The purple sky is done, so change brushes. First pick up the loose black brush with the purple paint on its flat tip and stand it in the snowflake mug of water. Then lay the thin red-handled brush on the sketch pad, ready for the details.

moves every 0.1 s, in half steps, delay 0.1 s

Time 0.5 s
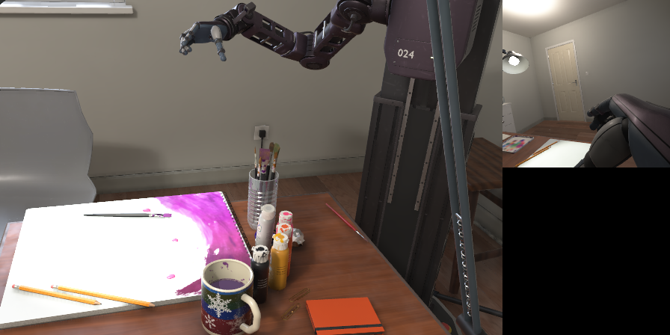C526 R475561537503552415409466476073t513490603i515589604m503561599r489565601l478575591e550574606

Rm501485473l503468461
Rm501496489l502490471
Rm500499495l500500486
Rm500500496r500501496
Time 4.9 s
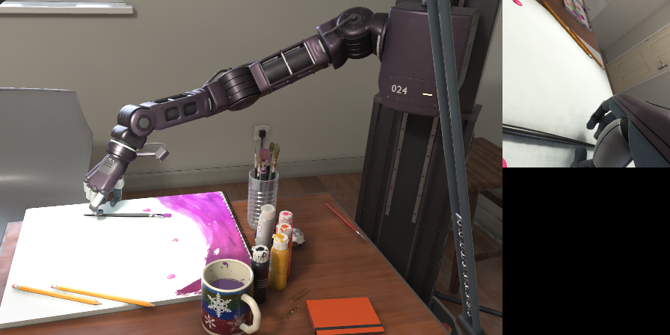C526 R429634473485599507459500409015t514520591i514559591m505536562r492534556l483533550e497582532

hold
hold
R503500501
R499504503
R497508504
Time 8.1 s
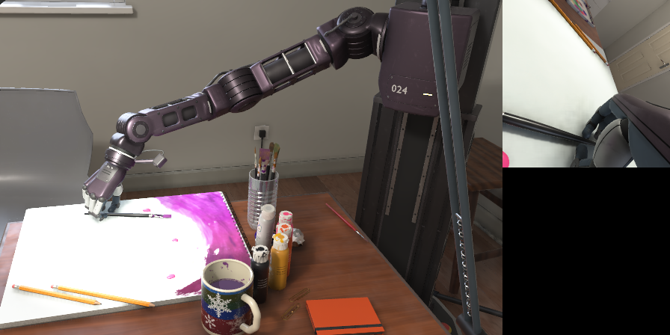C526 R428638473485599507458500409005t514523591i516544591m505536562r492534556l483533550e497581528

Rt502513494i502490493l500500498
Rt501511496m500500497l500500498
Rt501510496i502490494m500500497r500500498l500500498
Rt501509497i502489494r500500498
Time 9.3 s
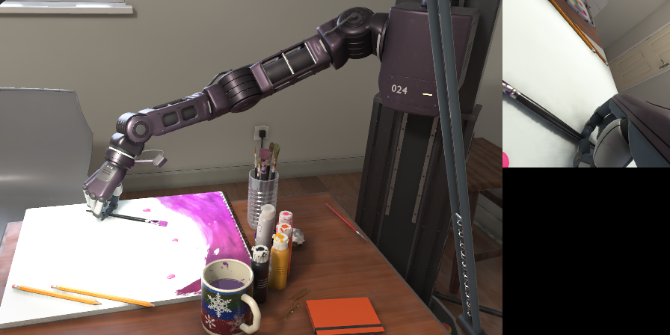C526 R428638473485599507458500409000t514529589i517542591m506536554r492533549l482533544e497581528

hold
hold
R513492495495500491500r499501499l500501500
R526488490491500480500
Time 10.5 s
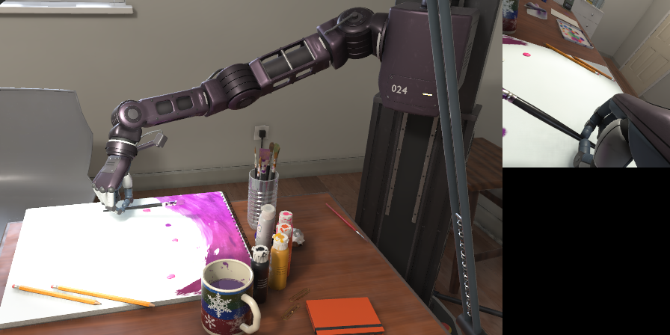C526 R440631468516599494460501408000t514529589i517542591m505537553r491535548l482535543e497579526

R534424442516482512500
R546426422517480518500t503510496i503488490r500501499
R550430406515482523500
R552432400514484529500
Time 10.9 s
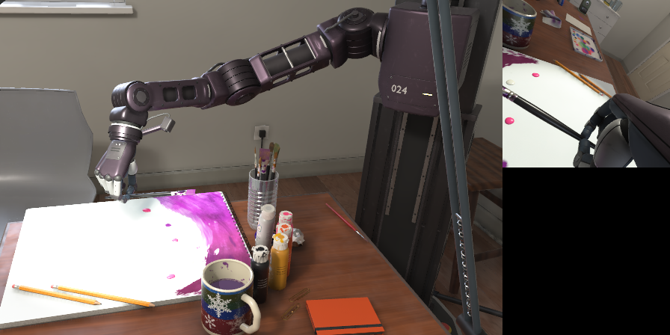C526 R446618457508600505470507405000t514529589i516541591m505537553r491535547l482535543e496575523

R552432400511488533500
R553430402509488536500
R553428406504488539500
R553426411502488540500
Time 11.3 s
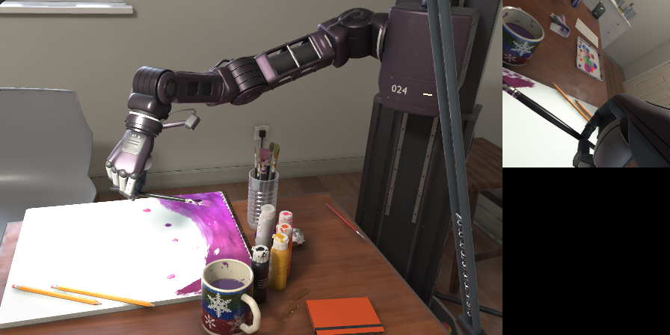C526 R454605439485598512477509403000t514529589i516541591m506537553r491536547l482535543e499571513

R555426417500488541500
R556426421500488541500
R558430424500486541500
R559436428500484541500
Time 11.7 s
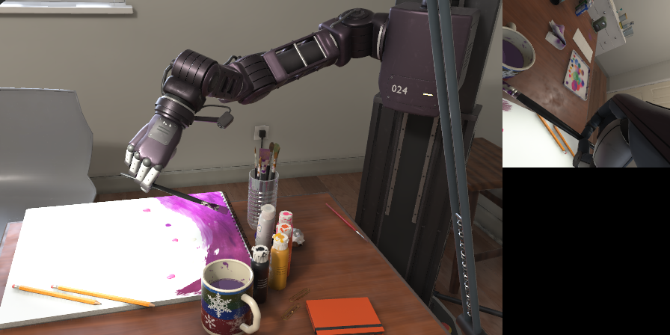C526 R463591423459591511483504402000t514529589i516541591m506537553r491536547l482535543e503567503

R557446434500484541500
R554456436499484539500
R549472441499484539500e525490468
R544486448500484537500
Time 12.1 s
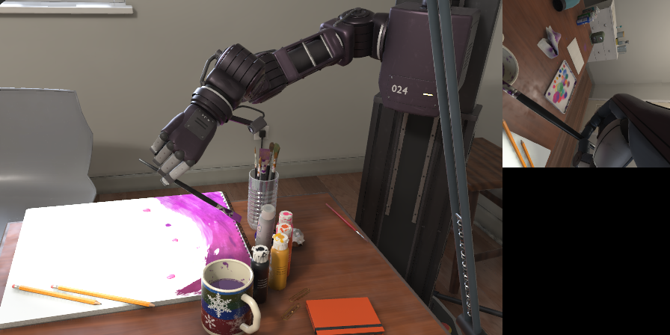C526 R473581410436577505493500400000t514529589i516541591m506537553r491536547l482535543e509564495

R535502460499486530500
R525508470498490522500
R515508485500494512500
R506502494501498506500
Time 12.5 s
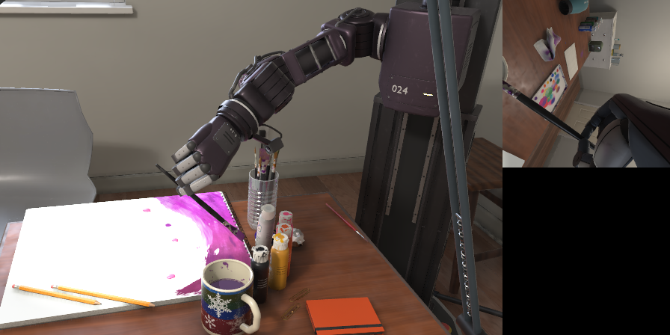C526 R478581402423564499501499400000t514529589i516541591m506537553r491536547l482535543e513565491

R503500501
hold
hold
R505498493503504510500
R507500484509508520500
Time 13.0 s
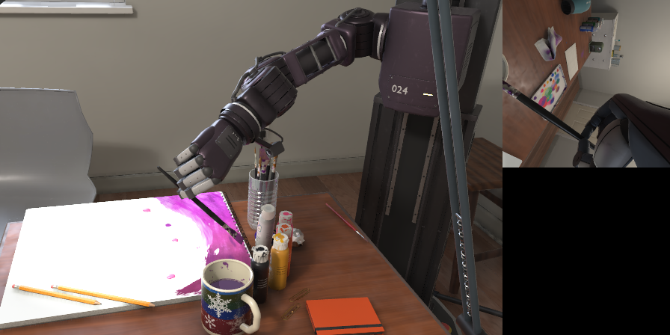C526 R478581402422562499501500400000t514529589i516541591m506537553r491536547l482535543e513565490

R514504476512510530500t502509497i503488489
R519508476514512533500
R521518477515512535500
R525528479514510533500
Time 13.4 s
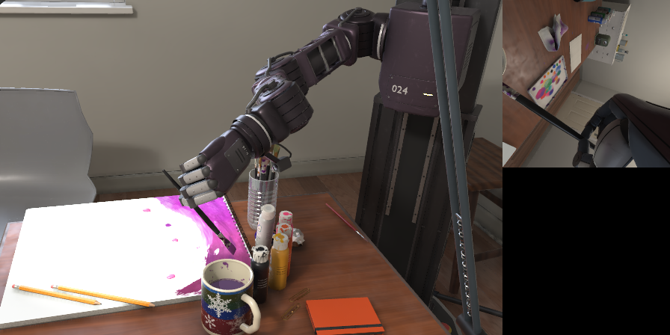C526 R479582398413549508495506400000t515529589i516541591m506537553r491536547l482535543e520564484

R525546484512508530500
R525562491510506522500
R521574500
R519580505502502503500
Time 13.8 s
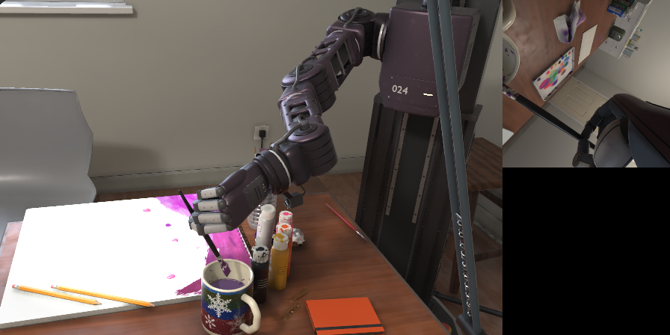C526 R483589395406531516487513402000t515529589i516541591m506537553r491536547l482535543e533565477

R516572507
R514562508
R513548507
R511536508t501507498i502490492
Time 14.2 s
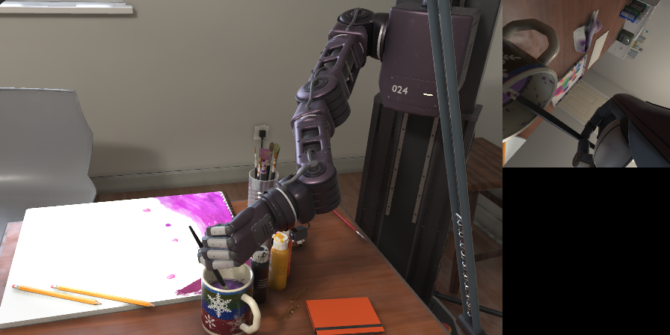C526 R486603396406529518486513402000t515529589i516541591m506537553r491536547l482535543e539571476

R509520504t501502499i501496497
Rt500499500i500501500
Rt500497500i499503501
Rt500495500i499505501
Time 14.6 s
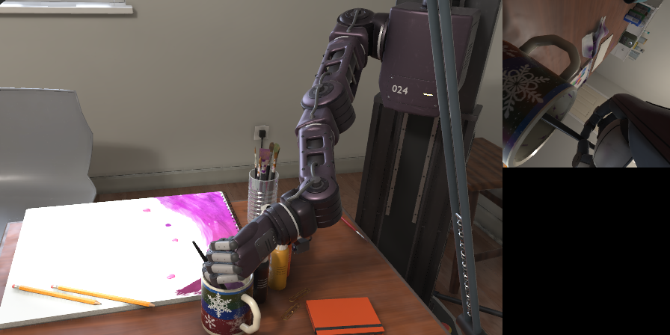C526 R487608397406529517486513402000t515528590i517542591m506537553r491536547l482535543e542573476

Rt499493502i498512500m500499504r500500503l500498502
Rt500498501i499509500m500500505r500499503l500499502
Rt500503500m500500505r500498506l500498504
Rm500500505r500499503
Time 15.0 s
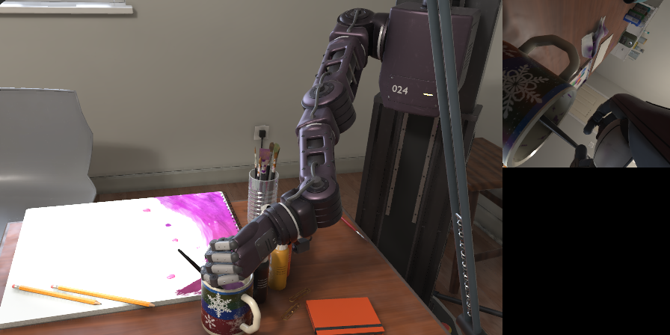C526 R487608397406529517486513402010t514522591i515552592m506537556r491535549l482534545e542573476

Rr500500503l500500502
Rm500500503r500500502l501500501
Rl501500501
Rr500500502l500500501
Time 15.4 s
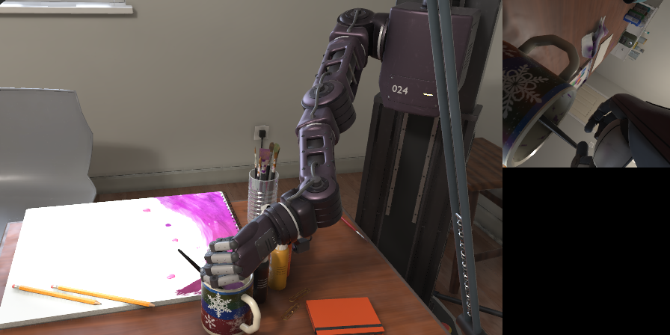C526 R487608397406529517486513402007t514526590i515553592m506537561r491534553l482533548e542573476

Rl500500501
R503484498500498500500t500493501i499506499r500500501l500500501
R509460491501494497500e468480504
R512438480502488492500t500495500i499505500l501500501e457466505
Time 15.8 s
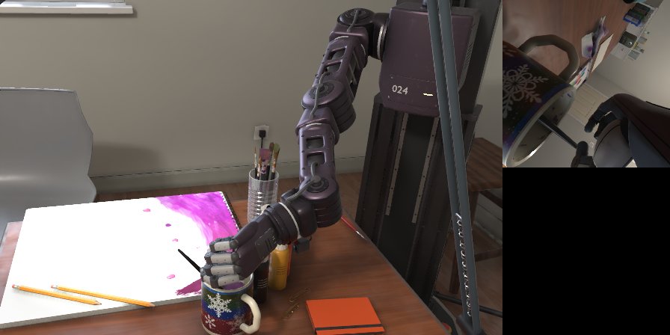C526 R487607397406529517486513402009t514525590i515555592m506537562r492534555l482533549e541573476

R511426471505478484500
R510430469506470478500
R511440475507466476500
R519456489506466474500
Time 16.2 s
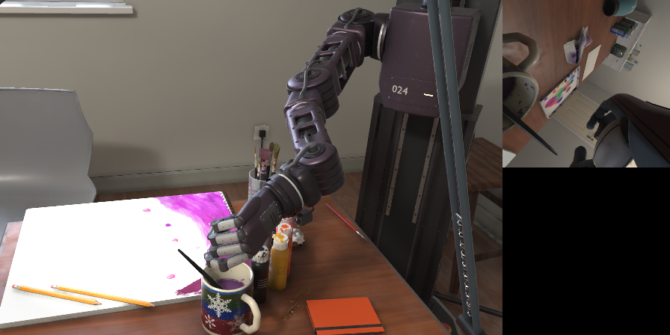C526 R489596391407537506500517401016t514520590i514559592m506537562r492534555l482533550e532566477

R528468505505466472500
R538478523504466470500
R547488540504466470500
R558498555504468470500
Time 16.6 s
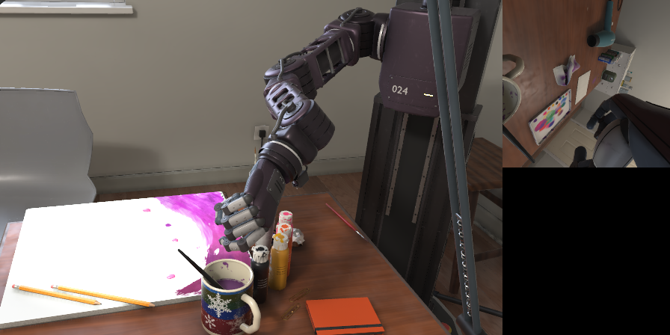C526 R494590390416553488525518405016t514520590i514559592m506537562r492534555l482533550e521564484

R567506568504468470500
R576512579504468470500
R579518589506470469500
R583524596506470469500e453528576
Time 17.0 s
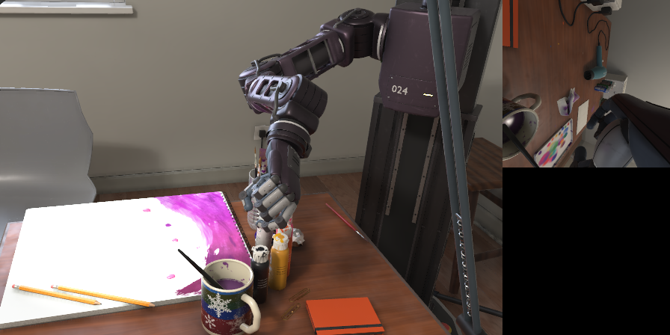C526 R506590401432568473548513413016t514520590i514559592m506537562r492534555l482533550e509569496

R582528598507472471500
R582532598508472473500
R581534597509474475500
R578534594508474477500
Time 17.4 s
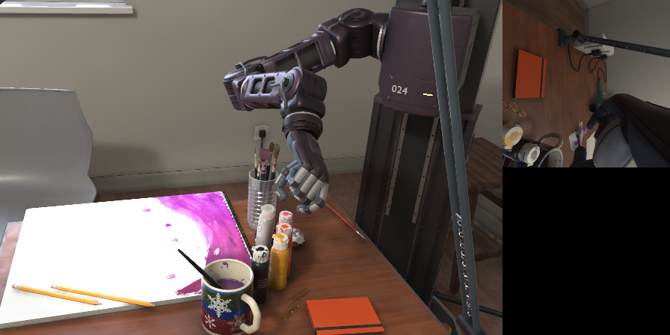C526 R522595419451579464565506424016t514520590i514559592m506537562r492534555l482533550e501574510

R577538597508474477500
R573542599511474478500
R572544600513472482500
R568548597514472483500
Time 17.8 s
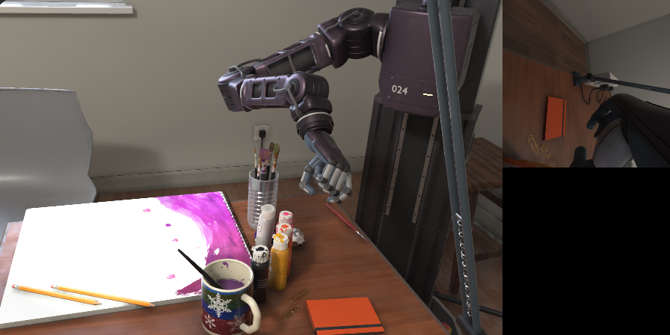C526 R536602437469587461578499437016t514520590i514559592m506537562r492534555l482533550e498579523

R566552598515472485500
R562556596517470489500
R558562596517468490500
R554568593518466492500
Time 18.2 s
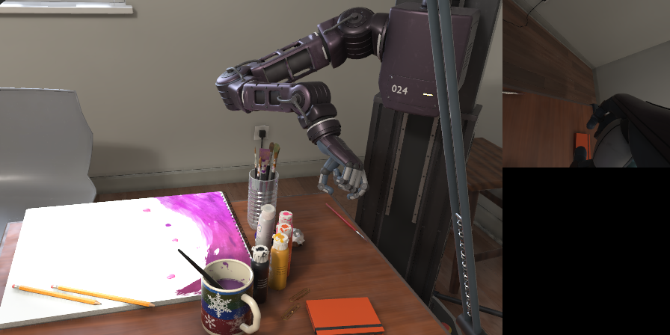C526 R549611456485592464588496452016t514520590i514559592m506537562r492534555l482533550e496582533

R550576589520466496500
R540580576521466497500
R530580559521468500500
R520572539516474500500
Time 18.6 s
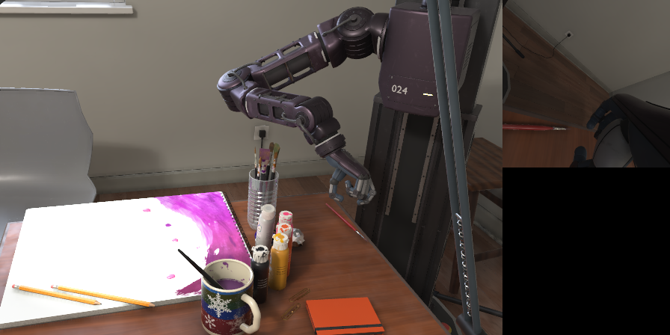C526 R558625473495596473596498473016t514520590i514559592m506537562r492534555l482533550e497585540

R512562521513478502500
R505544509509486500500
R502524503
hold
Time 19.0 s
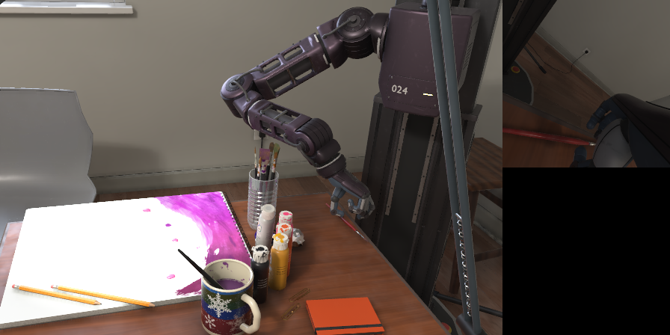C526 R561637479498598481599500487016t514520590i514559592m506537562r492534555l482533550e499588540

hold
R502498499
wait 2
R501500497
hold
R501500497
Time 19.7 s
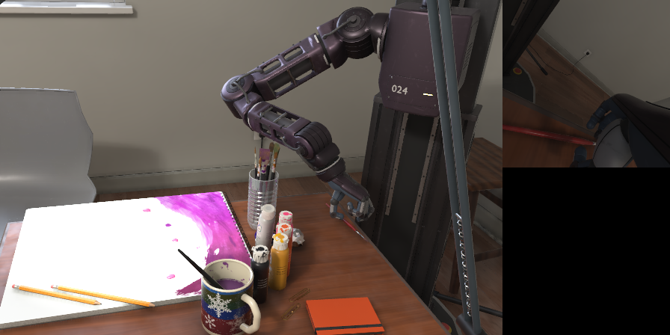C526 R561638479499598482599499488016t514520590i514559592m506537562r492534555l482533550e499589540

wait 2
R502502499
R502506499
R502510499
R500512500
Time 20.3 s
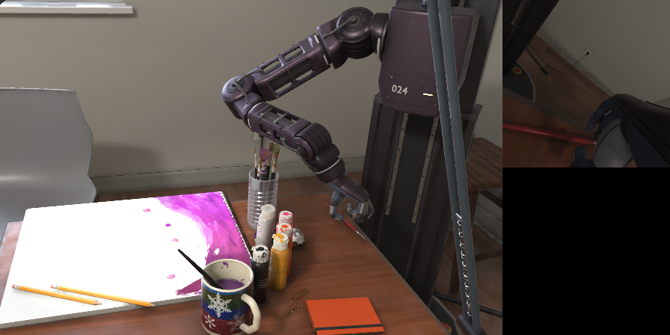C526 R561638478499598482599499488016t514520590i514559592m506537562r492534555l482533550e500589539

R500514500
R503514501
R503512501
R503512501
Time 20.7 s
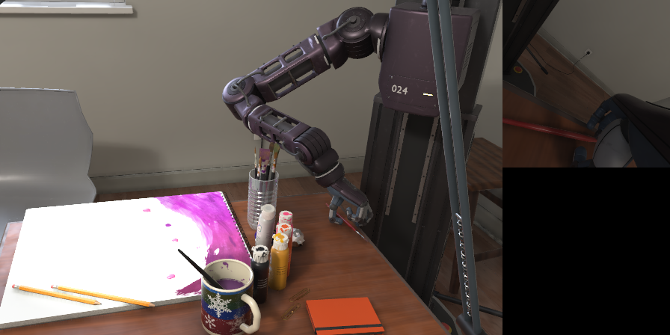C526 R560641478499598482599499488016t514520590i514559592m506537562r492534555l482533550e500590540

R502500499
hold
R500498500i500500501
hold
hold
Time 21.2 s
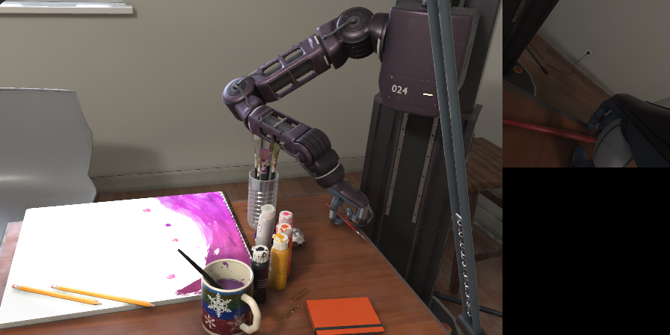C526 R561641478499598482599499488016t514520590i514559592m506537562r492534555l482533550e500590540

hold
Rt500502500i500497500
Rt500505500i500495500
hold
Ri500495500
Ri500495500
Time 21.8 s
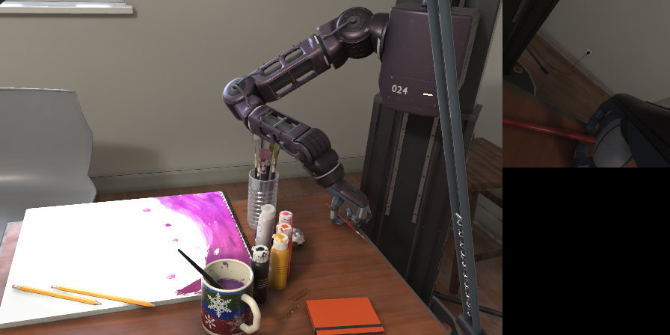C526 R560641478499598482599499488010t514524590i514555592m506537562r492534555l482533550e500590540

Rt500501500i500495500
Rt500497500i501495500
Ri501495500
Ri501495500
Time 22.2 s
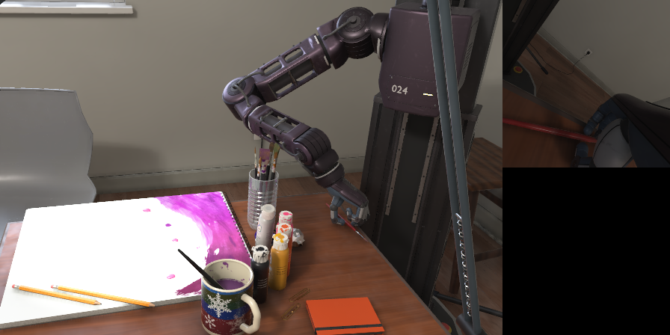C526 R560641478499598482599499488007t514524590i515549592m506537562r492534555l482533550e500590540

Ri500495500
Rt500501500i500499500
Rt500505499i500497498
Rt501510497i502493496m500500497r500500497l500500498
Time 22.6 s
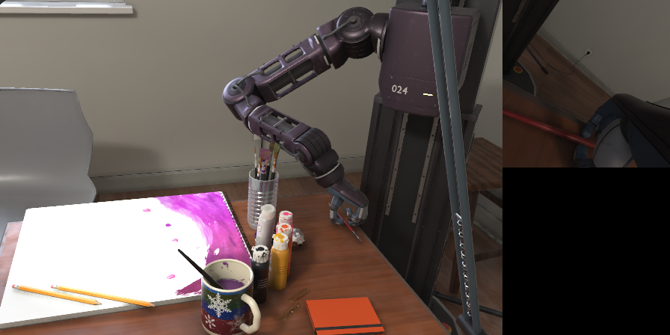C526 R560641478499598482599499488006t514523590i516545592m506537562r492534555l482533550e500590540

Rt501513495i502489493
Rt501511495
Rt501512495i500490494m500500497r500500498l501500498
Rt502512495i501489493r500500498
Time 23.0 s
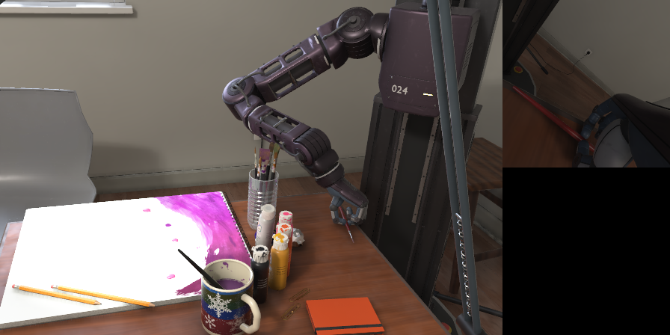C526 R560641478499598482599499488000t514527590i517542591m506537559r492534553l482533548e500590540

Rm500500497r500500498l501500498
Rt503512494m500500497r500500498l500500498
hold
Ri502488491m500500498r500500498l500500498
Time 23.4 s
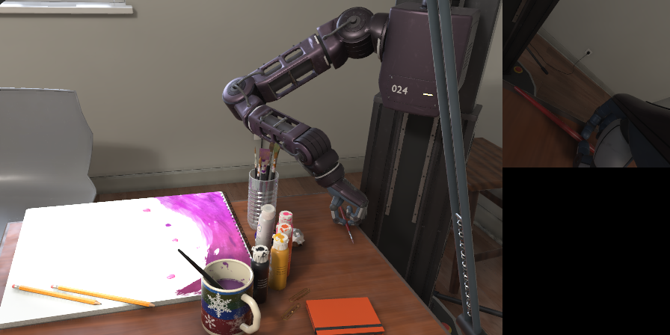C526 R560641478499598482599499488000t514528590i516542591m506537555r492534550l482533545e500590540

hold
R502502499
Rm500501499r500501499l500501499
hold
hold
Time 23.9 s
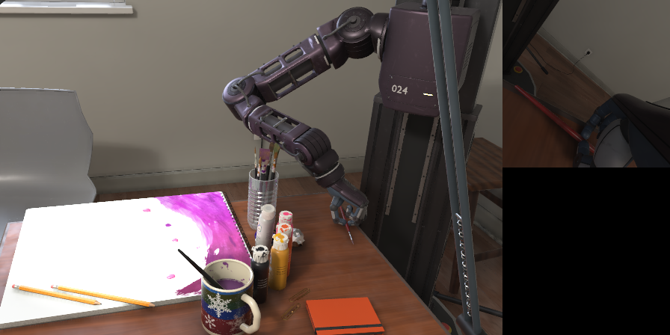C526 R560641478499598482599499488000t514527590i517542591m506538553r492534548l482534543e500590540

R500486500500506500500
R501466497498512501500r500501499l500501500
R499438489498522501500
R495420478498530501500
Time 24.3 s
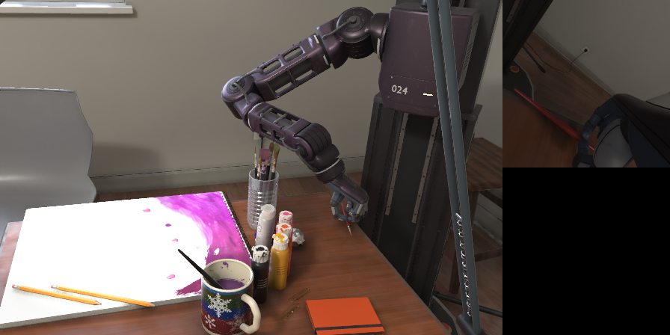C526 R560637478497598482598499483000t515528590i517542591m506538553r492535547l482535543e500589540

R484410459497538499500
R472410442497542499500
R461416426497544499500
R452426417497542499500
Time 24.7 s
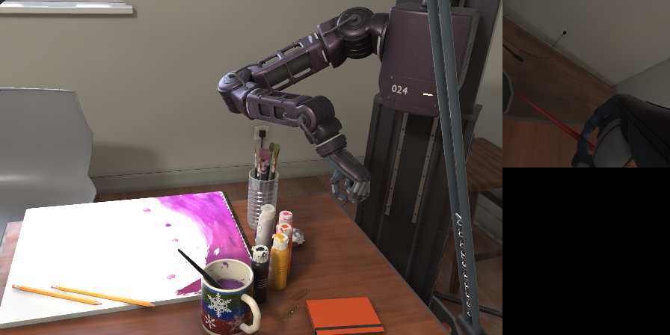C526 R556621470493598482591499459000t515528590i517542591m506538553r492536547l482535543e497585538

R438436413497542499500
R427444415497542499500
R417452420496544497500
R408456430496544497500
